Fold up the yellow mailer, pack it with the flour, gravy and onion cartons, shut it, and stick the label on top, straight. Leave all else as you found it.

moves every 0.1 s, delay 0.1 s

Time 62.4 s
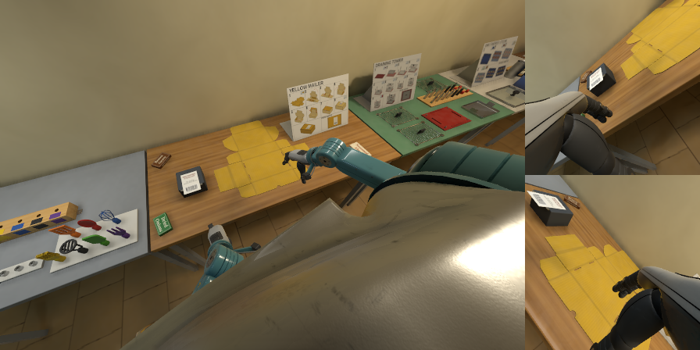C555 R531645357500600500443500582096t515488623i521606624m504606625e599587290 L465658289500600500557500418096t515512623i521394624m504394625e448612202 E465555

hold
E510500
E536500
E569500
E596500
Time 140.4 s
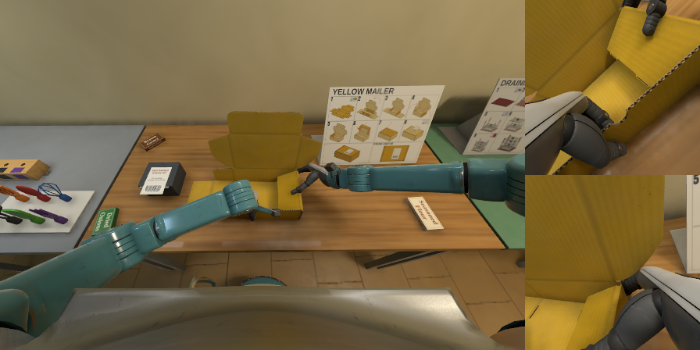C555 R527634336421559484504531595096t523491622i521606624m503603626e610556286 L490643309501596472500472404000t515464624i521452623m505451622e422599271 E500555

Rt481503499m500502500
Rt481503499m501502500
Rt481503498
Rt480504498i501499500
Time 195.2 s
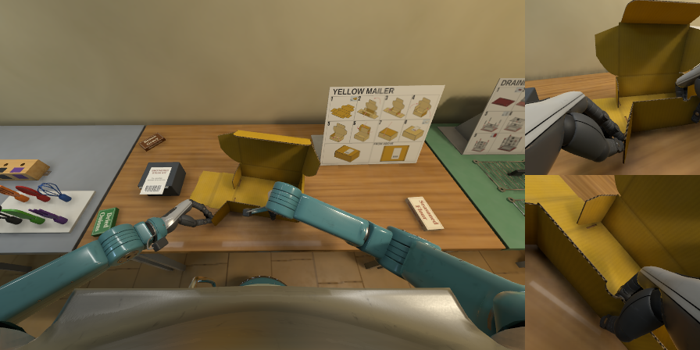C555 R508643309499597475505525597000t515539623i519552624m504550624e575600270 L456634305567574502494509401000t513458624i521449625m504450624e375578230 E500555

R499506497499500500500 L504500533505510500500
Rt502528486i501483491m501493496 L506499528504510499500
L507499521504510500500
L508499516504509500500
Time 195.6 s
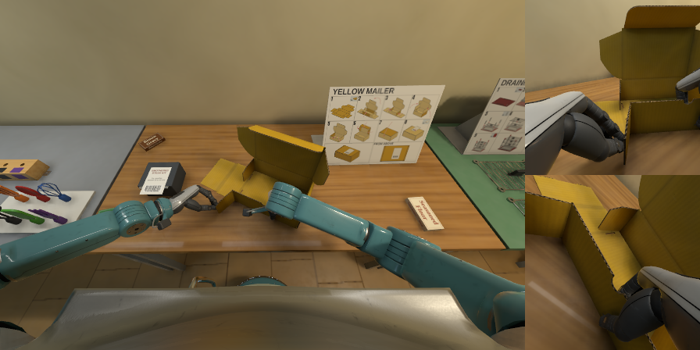C555 R508643309499597475506525597000t517539623i519553624m505549624e575600270 L458634315567574497479515403000t513459624i521450625m504450624e374571249 E500555

L508499514504509500500t502492498
L509499514504511501500
L511499514505512501500
Rt499528487i501481491m500495498 L513500514505514501500e517480541
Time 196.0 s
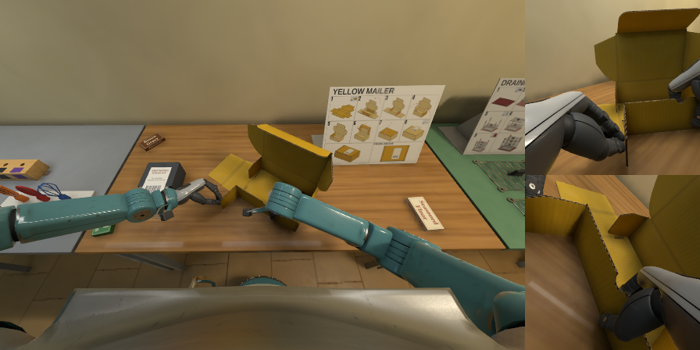C555 R507643308499597475506525597000t518539623i519554624m505548623e575600270 L461634319566575492466520408000t514458624i521449625m504450624e375563263 E500555

L515500511505516502500t502492498i500505499e521483540
R500506498 L517499509506518502500t502491497i499506498
L518499505506518503500t502491497m501502500
Rt498528486 L519499502506518503500t502490496i499507497m501502499
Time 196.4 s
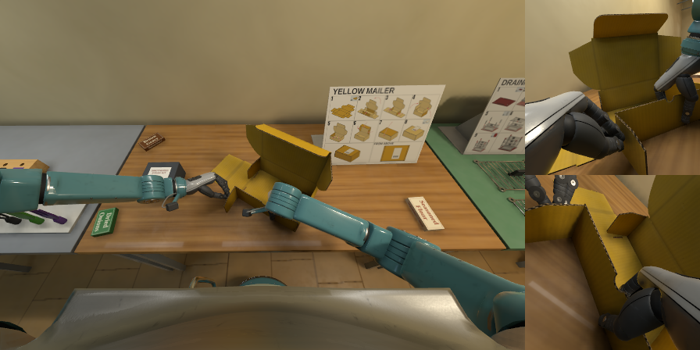C555 R507642308499597475506525597000t518539623i519553624m505548624e575600270 L468634323561577483445526421000t514457624i521450625m504449624e384556279 E500555

L520500499505518503500t503488496m500503499
L521500496504518503500t503489496
L525500489502517500500t501497499i500501500m500498501e521499516
Rt502528486i501482492m500494496 L527500483500514498500e514507508
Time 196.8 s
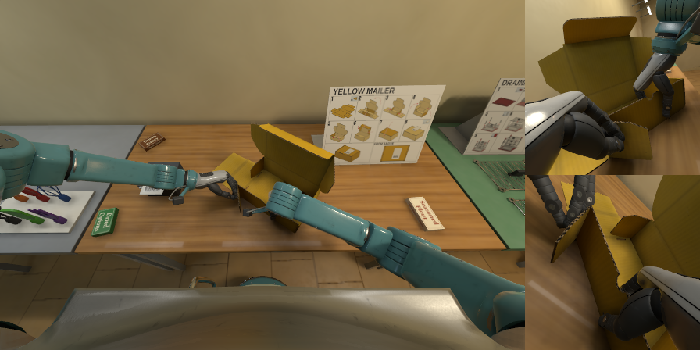C555 R508643308499597475507525597000t517539623i518554624m505547624e575600270 L476634322552581473424529441000t514457624i521449625m504452624e395551291 E500555

L523501480499508497500t501497499e507511502
L516500484498504497500i500502499e502508499
L513500488e503505501
L508499495500502500500t501496498
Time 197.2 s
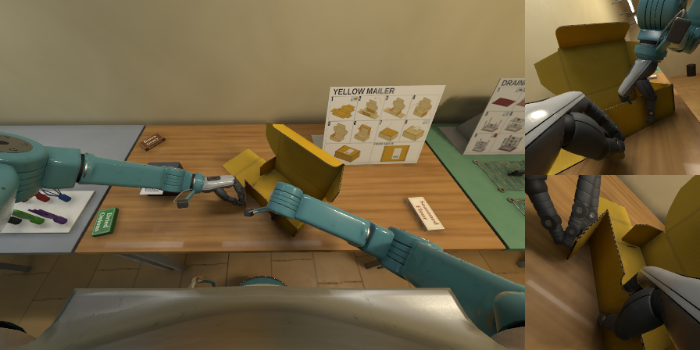C555 R509643308500597475507525597000t520539623i518554624m505545622e576600269 L480634317553579469423530445000t514459625i521449625m504453623e396554291 E500555

L498499506501499502500
L489498514501495503500m500496501
L481495518500490502500
L477493517499486501500
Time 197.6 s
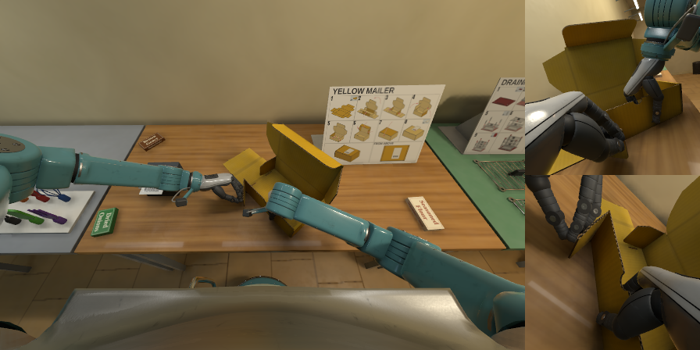C555 R508643308499597475506525597000t522540623i519554624m505543621e575600270 L477633320553580473425529440000t514458624i521449625m504450624e394553290 E500555

L477490512497485499500
L477488508495484498500
L478487506494484497500m500501500
L481489504495486498500
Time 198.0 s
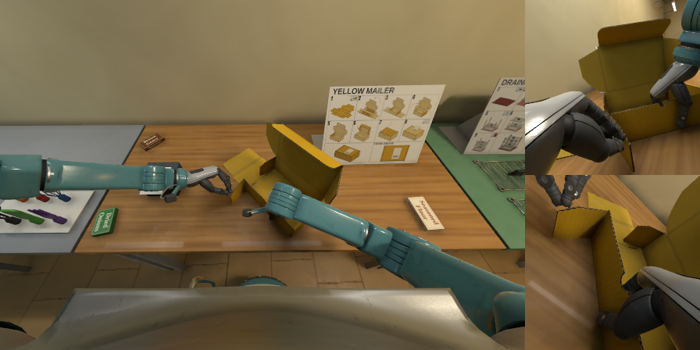C555 R508643308499597475506525597000t522540623i519554624m505543621e575600270 L466628325560578482444526422000t514458624i521449625m504449624e383551281 E500555

L489494503498492499500
hold
hold
hold
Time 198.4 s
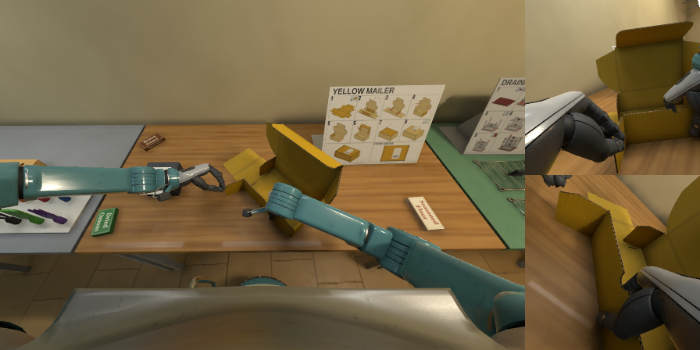C555 R508643308499597475506525597000t522540623i519554624m505543621e574600270 L463626326562577485450525417000t514458624i521449625m504450624e380551277 E500555

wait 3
Rt497527487m500499500
hold
hold
R499509498 L506499497499493502500
R499512498 L513498493498486504500
R499512498 L513498491497485505500
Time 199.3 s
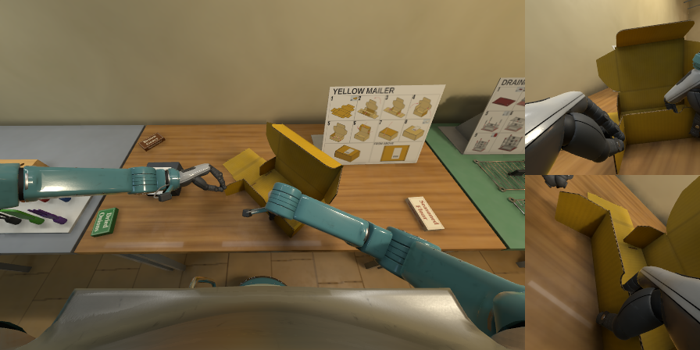C555 R508643308499597476506525597000t522540623i519553624m505543621e575600269 L466626325562578489455523414000t514458624i521449625m504450624e378556272 E500555

L511498492497486505500
L511498493498485505500
L512497493499483506500
L512497494498482506500
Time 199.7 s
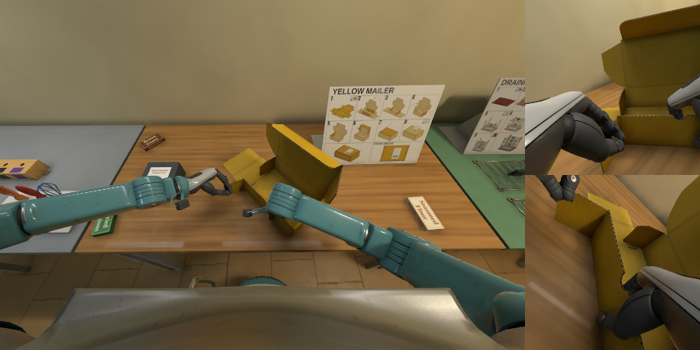C555 R508643309499597476506524597000t522539623i519553624m505542621e575601270 L470625322558582496470517406000t514458624i521449625m504450624e378568263 E500555

L514500494498482506500
L512508494498485505500
L506521497499491503500
L499526504500497500500
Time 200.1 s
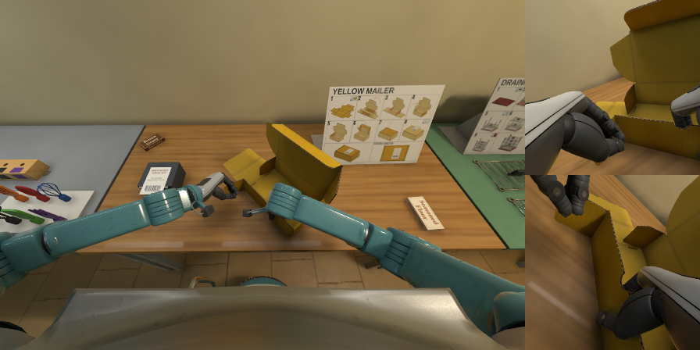C555 R508643309499597476506524597000t522540623i519553624m505542621e575601270 L476627319550586508494513401000t514458624i521449625m504450624e385583258 E500555

L493520512500501498500
L488510520500503497500
L484504524501505496500
L484502525501506496500
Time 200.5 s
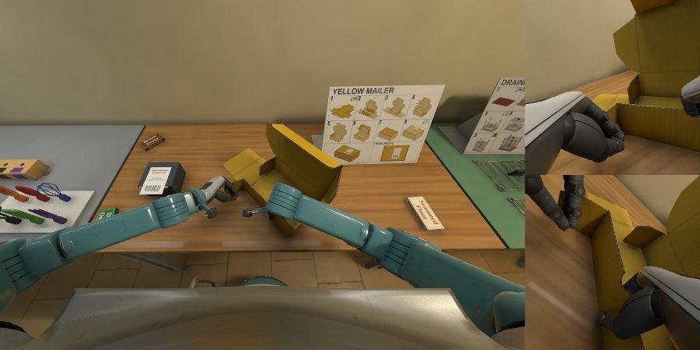C555 R508643309499597476506524597000t522540623i519553624m505542621e575601270 L473634323551585508494513401000t514458624i521449625m504450624e385583258 E500555

L490501527501507495500e497482519
L495501529501508495500i500501500
L499501531502509495500t500497499
L504501529502510496500i500502499
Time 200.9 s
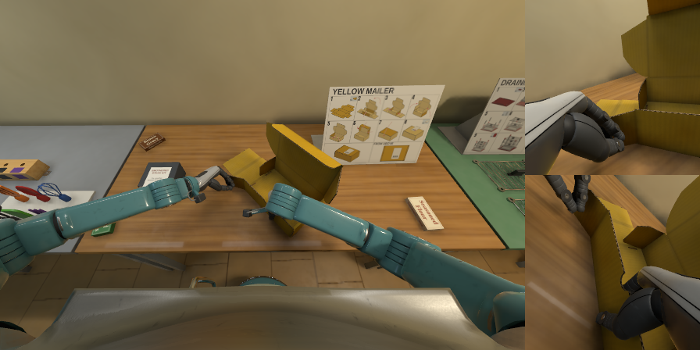C555 R508643309499597476506524597000t522540623i519553624m505542621e575601270 L469634334558582504484515402000t514458624i521448626m504450624e384576266 E500555

L509501526503513498500
L512500522504515499500t501497499
L514500519504516501500
L516500515504517502500
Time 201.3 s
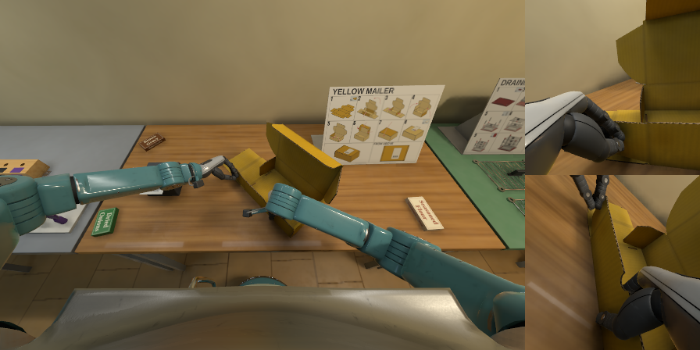C555 R508643309499597476506524597000t522540623i519553624m505542621e575601270 L473634345561579495465522409000t514458624i522449625m504450624e394561287 E500555

L517500512504518502500
L518501507504519503500
L519501502504519503500
L520501499503518503500e529497514
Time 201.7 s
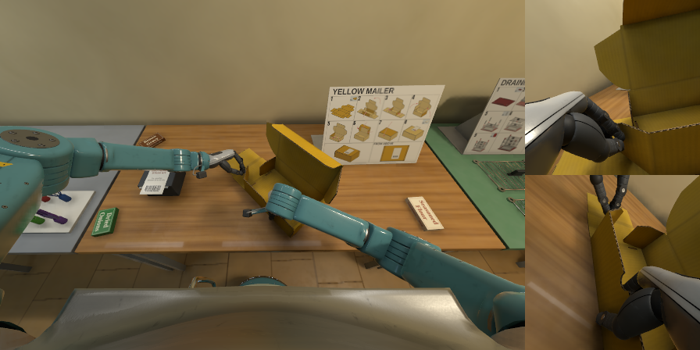C555 R508643309499597476506524597000t522540623i519553624m505542621e575601270 L479634349557581486444525421000t514458624i522449625m504450624e405555297 E500555

L520500498503518503500e526501510
L520500496503518503500e525502508
L518501491503517503500e521501506
L517501487503516504500i500501500e517500505
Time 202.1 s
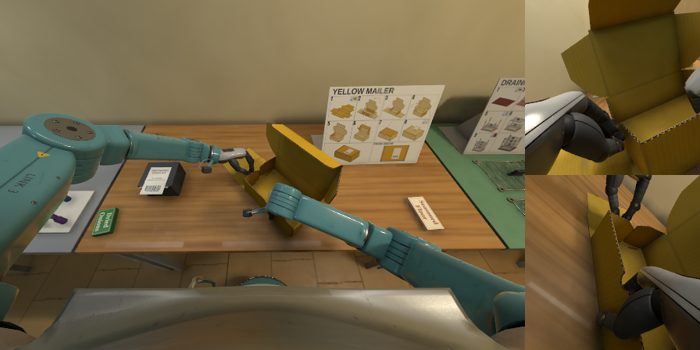C555 R508643309499597476506524597000t522540623i519553624m505542621e575601270 L488634347548585476424526440000t514458624i522449625m504450624e416555302 E500555

L515501485503516504500e514499504
L512500488502513503500e511499503
L506500494501507502500e505500502
Le501500500
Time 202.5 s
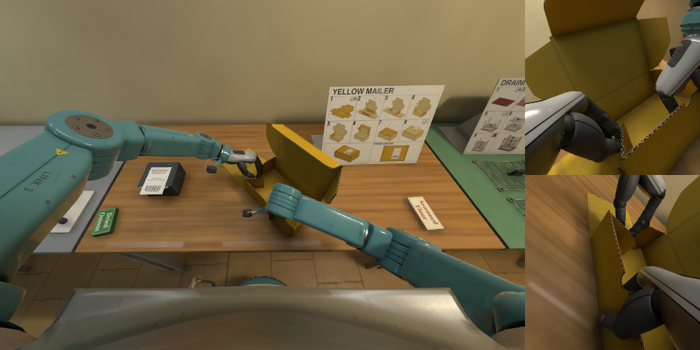C555 R508643309499597476506524597000t522540623i519553624m505542621e575601270 L494634341536588470411524461000t514458624i522448626m504450624e423554303 E500555

hold
hold
R499507497
R499504497 L500501500
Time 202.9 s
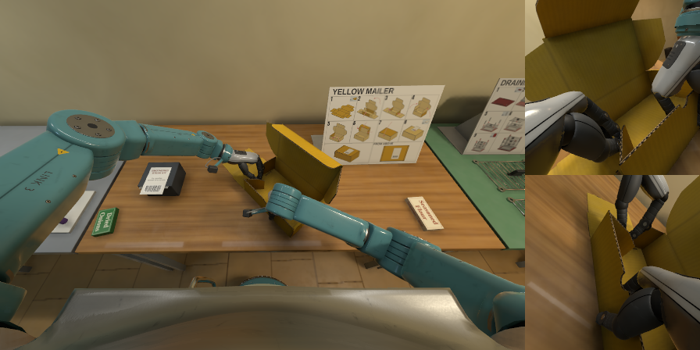C555 R508643309499597476506524597000t522540623i519553624m505542621e575601270 L494634341536588470411523462000t514458624i522448626m504450624e423554303 E500555

R499503498 L502501496i500502499
L503500491
L499500490499498499500
L493501492499497498500
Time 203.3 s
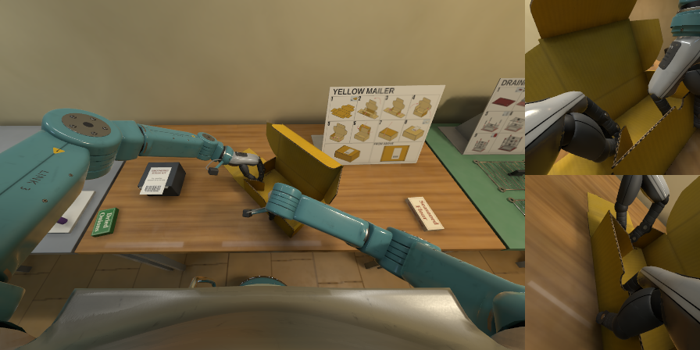C555 R508643308499597475506525597000t522540623i519553624m505543621e575601269 L495634338536588470411523461000t514458624i522449625m504450624e422554303 E500555

L488501492499497498500t502487496i499508497m500503499
L486501490498497498500t503477490i497516493m501507497
L486501489498496498500t504470485i497520490m501509495
Rm500498498 L486501487498496498500t504475487i496517491m501508495
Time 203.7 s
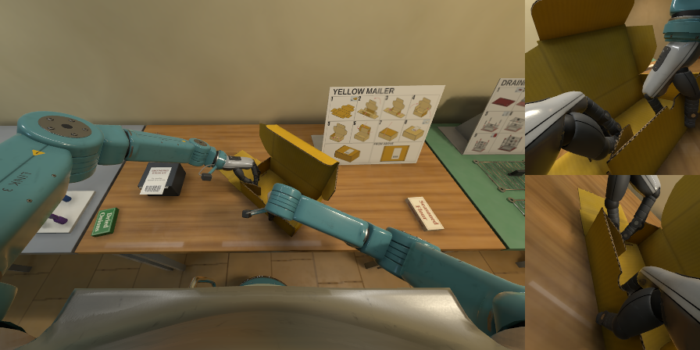C555 R507643308499597475506525597000t522540623i519553624m505543621e574601269 L489634334541586470414525456000t514451622i524454624m505450625e413554300 E500555

L486501486498496498500t504478488i495513493m500509495
L486501486499497498500t505477487i498516491m500511494
L487501487499497498500
Rt497528486i500485493m500496498 L488501486499496498500i498516492
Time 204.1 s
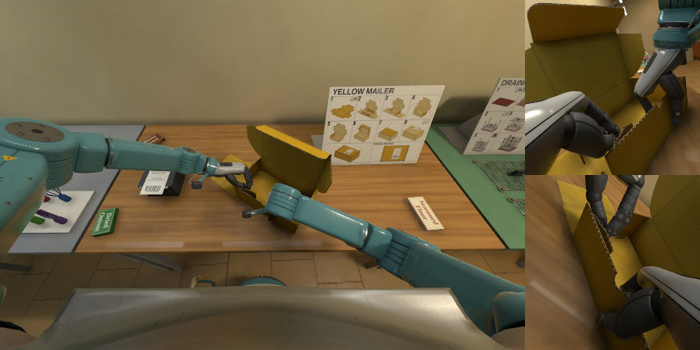C555 R507643308499597475505525597000t522539624i520551623m505545621e574601269 L484634328544585471417526451000t512448621i521454623m501449625e404554296 E500555

L489502486499496498500t507478488
L490502485498497498500
L492502485498497498500
L493501486499496498500
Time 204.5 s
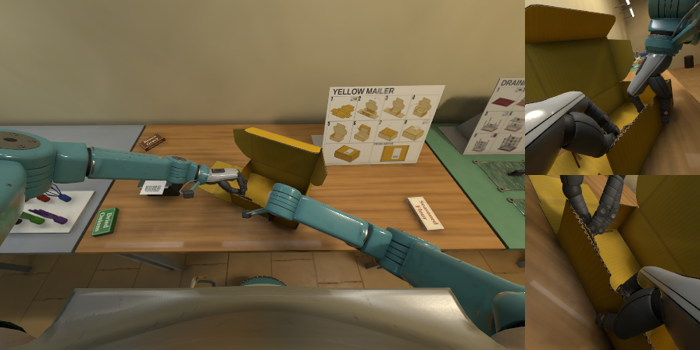C555 R507643308499597475505525597000t522538624i521550623m505547622e575601269 L480634322548583471420527446000t512448621i521454624m501449625e397555292 E500555

Rt498529486i499487494m499493496 L494501487499496497500
L495502489499497497500
L497502493i498516491
L499501498500499500500
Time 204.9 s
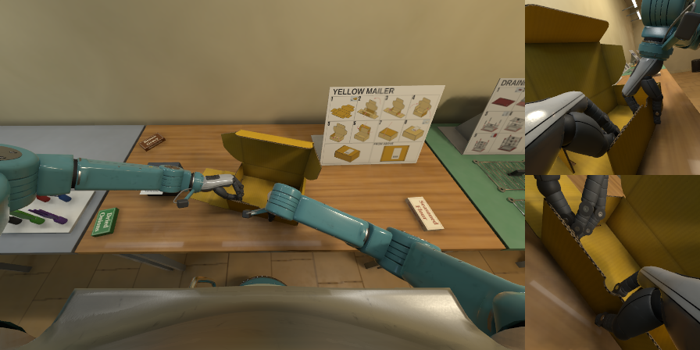C555 R507643308499597475505525597000t523537624i526550623m503546622e575601269 L478634318552581472424529442000t512448621i521454624m501449625e392556287 E500555

hold
hold
Rt498531485i494487493m502493496 L499501496
R500502501 L497501492
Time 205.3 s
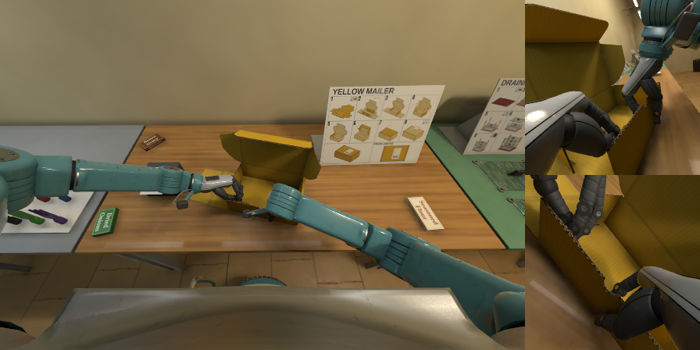C555 R507643308499597475505525597000t522537624i524550623m503547622e574601269 L478634317552581473424529442000t512448621i521454624m501449625e391557287 E500555

L496501488
Rt500530485i501490495m501490494 L497500488
Ri502492496 L497500489
L498500490
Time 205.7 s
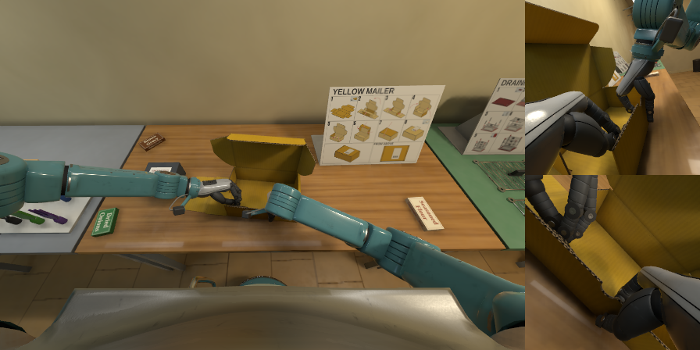C555 R507643307499597475505525597000t521537624i519549623m504549623e574601269 L477634314552581473424529442000t512448621i521454624m501449625e389557285 E500555

L499501492
L499501496499500499500
L494501508499496500500t505487494i498510495m503507497
R502503502t502532485m501487493 L489499518500492501500t503493496i499506497m503505498
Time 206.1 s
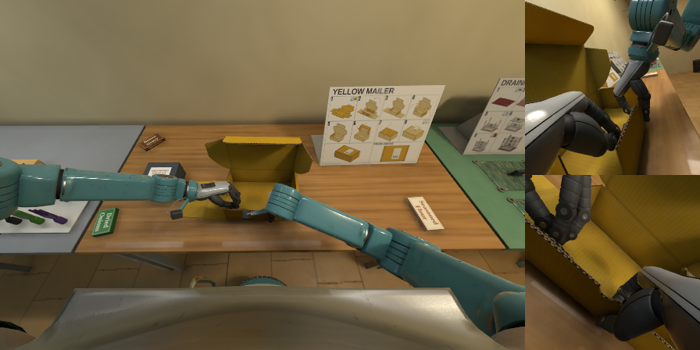C555 R507643307499597475504525597000t520536624i520549622m504550623e575601269 L476634312552581473425529441000t512448621i521454624m501449625e387557283 E500555

R501506501 L484495521499488500500t503496497i500504499m502504498
R501508500 L481492517498486499500t501504500i502499501m501502499
R501509500 L480488512497485498500t500505501i501497501m500501500
L479486509496484497500i501497501
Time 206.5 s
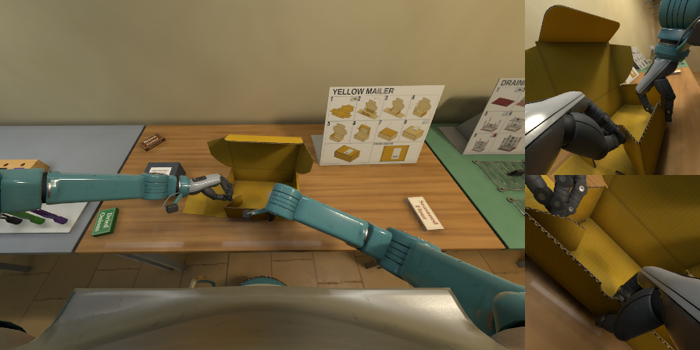C555 R507643308499597475504525597000t521537624i520549622m505549623e575601270 L469632320557580481437528428000t513450621i523453625m503449625e384556279 E500555

Rt499531485i500488494m500493497 L478486506495484497500
L480487505495486497500t499504500i501497501
L488492503497491498500m500499500
L495498502t498504500i502497501
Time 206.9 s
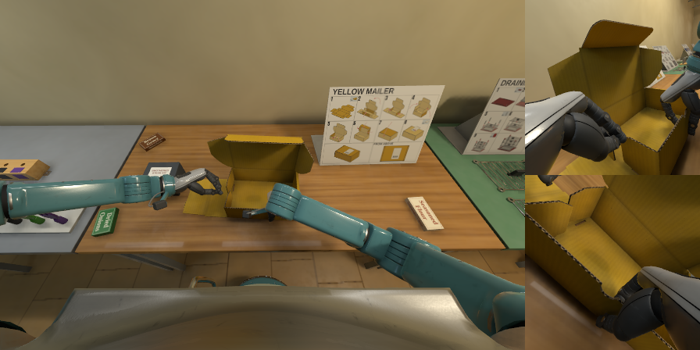C555 R507643308498597475504525597000t520537624i518549622m505549623e575601269 L461625322563577490456525414000t513451620i523453624m503449625e375555268 E500555

Lt498504501
L500501501t498504501
Lm500499501
Li501497501
L501500501
L501500502
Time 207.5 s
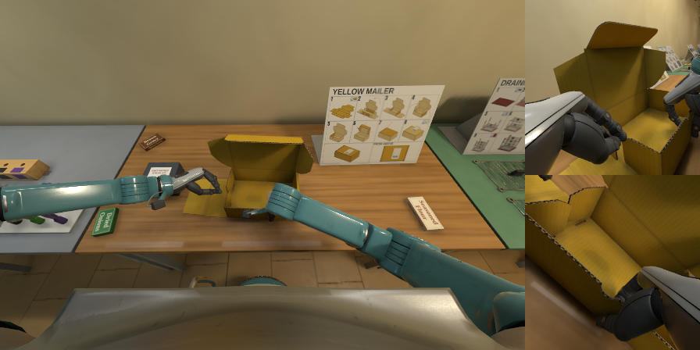C555 R507643308498597475504525597000t520537624i518549622m505549623e575601269 L461625322563577490456525414000t514452620i525450625m503450625e375555268 E500555

hold
Lt497504500
hold
hold
L497501496497495495500t498505502i500498501m499496501
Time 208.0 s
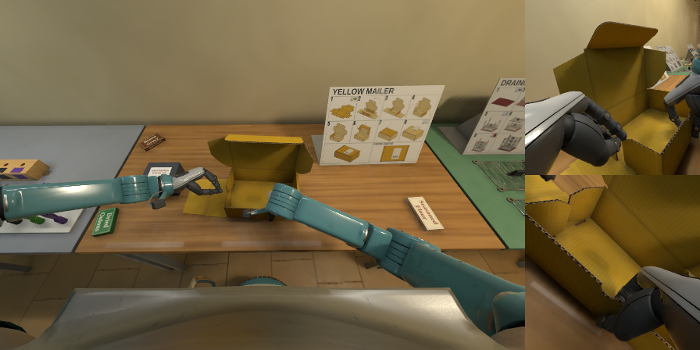C555 R507643308498597475504525597000t520537624i518549622m505549623e575601269 L461625322563577490456525414000t513455620i525449626m503449626e375555268 E500555

L493502492495489490500t498516503i500489503m498486502
L490502490494486489500t498528502i499477502m499481501
L490502490494487489500t500528501i500477500m500479500
L491502490494487488500t501518500i498484498m502486499
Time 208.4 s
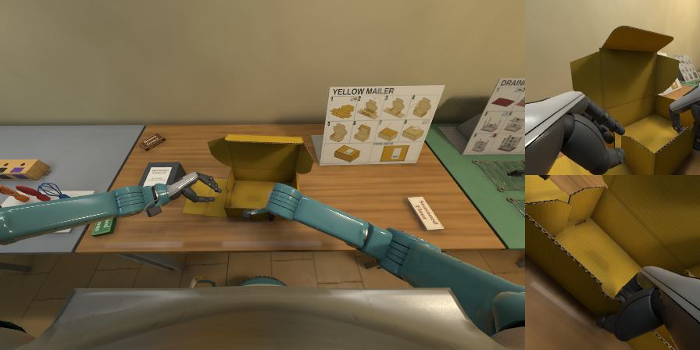C555 R507643308498597475505525597000t520537624i518549622m505549623e575601269 L459625319574567495473523407026t511475623i525434629m502433627e373561259 E500555

L491502490494487488500t502508500i498490497m502490499
L491502490494487488500t502502501i498494498
L491502490494487489500t502500501i498497499
L492503490494486489500
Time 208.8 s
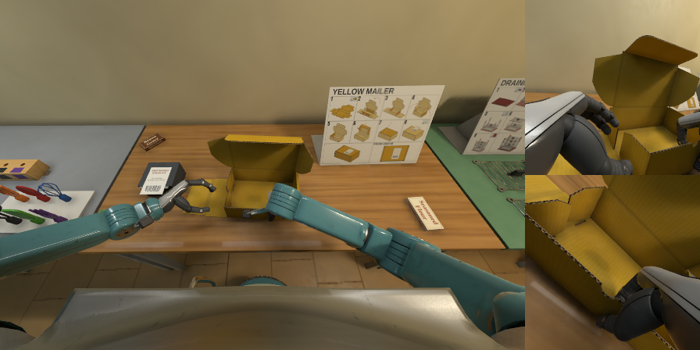C555 R507643308498597475504525597000t520537624i518549622m505549623e575601269 L455625314585552506497517401052t513487623i522420626m504420626e371569243 E500555

L492503490494486488500i499500500e501509475
L492503489494487488500e501507478
L493502490494487489500e502507477
L494503489494486490500t501499501i500501499m500501499e504508475
